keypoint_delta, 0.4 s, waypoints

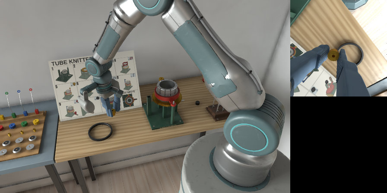R -169 618 713, 5 100 3, -70 6 -71, 23. Base. Camera 727, -2 60 80, 100 3 0

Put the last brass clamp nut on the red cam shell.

R651453510485501488520499518 B500500500
